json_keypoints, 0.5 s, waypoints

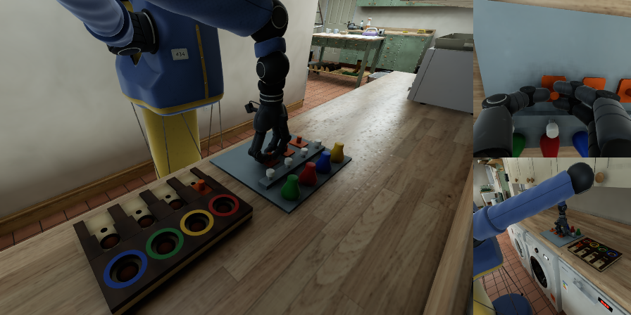R 714 -94 935, -1 8 -100, -5 100 8, 3, tips 0 -14 159, 15 11 161, -15 12 161. Camera 1090 -551 1310, -63 55 -54, 65 76 1
{"arm": {"points": [714.7, -103.3, 1055.0, 714.1, -105.6, 934.4, 713.1, -82.3, 936.3], "thumb": [0.0, -14.4, 159.1], "index": [15.2, 11.2, 160.7], "middle": [-15.2, 11.8, 160.8]}}

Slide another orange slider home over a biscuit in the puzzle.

{"arm": {"points": [702.9, -134.1, 1100.4, 702.3, -134.8, 980.0, 701.4, -114.9, 981.5], "thumb": [0.0, -12.1, 157.1], "index": [15.2, 8.9, 158.8], "middle": [-15.2, 9.4, 158.7]}}
